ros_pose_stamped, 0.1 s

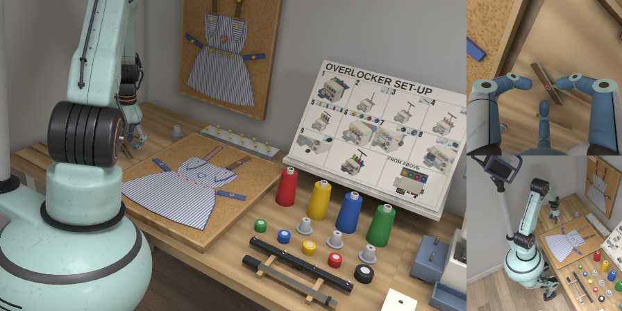R 345 251 16, -1 0 -100, 0 100 0, 42, tips 0 -29 133, 25 14 133, -25 14 133. Base. Camera -525 -574 668, 78 40 -49, 50 -86 9
pose: {position: {x: 0.3451, y: 0.2512, z: 0.0163}, orientation: {x: 0.002, y: -1.000, z: 0.001, w: 0.004}}
gripper: {position: 0.0420}
thumb: {thumb_x: 0.0000, thumb_y: -0.0291, thumb_z: 0.1329}
index: {index_x: 0.0254, index_y: 0.0142, index_z: 0.1332}
middle: {middle_x: -0.0249, middle_y: 0.0143, middle_z: 0.1330}
base: {forward: 0.0000, left: 0.0000, turn_left: 0.000}

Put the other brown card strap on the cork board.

pose: {position: {x: 0.3490, y: 0.2490, z: 0.0073}, orientation: {x: -0.009, y: -1.000, z: 0.000, w: 0.004}}
thumb: {thumb_x: 0.0000, thumb_y: -0.0285, thumb_z: 0.1329}
index: {index_x: 0.0256, index_y: 0.0142, index_z: 0.1331}
middle: {middle_x: -0.0251, middle_y: 0.0143, middle_z: 0.1329}
base: {forward: 0.0001, left: 0.0000, turn_left: 0.000}
